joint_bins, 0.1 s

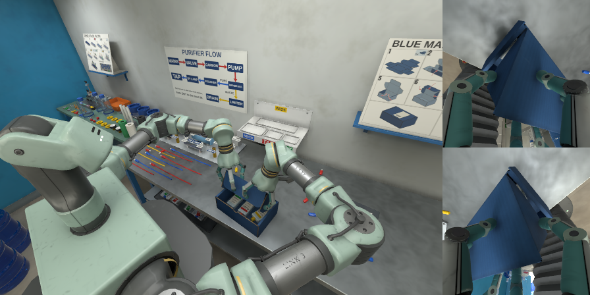R joints 87 27 -87 97 -114 97 22, 491 -51 154, -7 23 -97, -95 -30 0, 76, tips 0 -46 147, 43 26 146, -37 22 146. L joints 87 31 -88 100 -113 96 26, 487 76 154, -6 -23 -97, 97 -23 0, 76, tips 0 47 147, 39 -23 147, -40 -23 147. Torso joints 391. Base. Camera 58 -346 784, 54 60 -59, 70 -71 -8

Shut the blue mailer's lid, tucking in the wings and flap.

134 124 120 131 121 131 124 110 128 128 128 128 128 128 127 128 128 134 123 120 133 119 132 127 110 128 128 128 128 128 128 128 128 128 128 128 128 128
